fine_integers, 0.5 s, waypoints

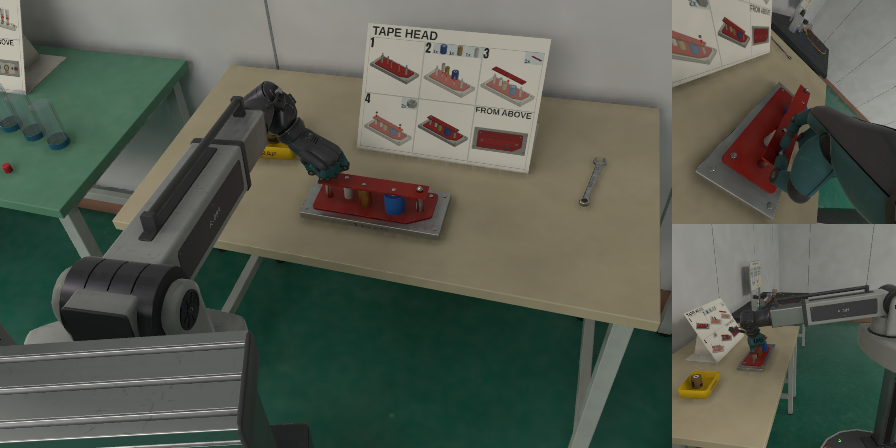R 598 -241 82, -1 1 -100, -31 -95 0, 0, tips 19 34 105, 23 58 104, 7 33 70, -7 29 64, -17 31 57. Base. Camera -508 -346 1058, 70 6 -71, -1 -100 -10
59820,-24132,8168,-30975,4992,114,0,1857,3410,10521,2276,5778,10422,677,3275,7002,-728,2862,6418,-1692,3078,5658,0,0,0

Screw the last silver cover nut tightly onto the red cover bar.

59846,-24564,7975,-30202,-8178,101,548,1788,3039,10456,2007,6515,10576,677,3554,8489,-889,3026,7587,-1744,3229,6879,-5,-3,-1
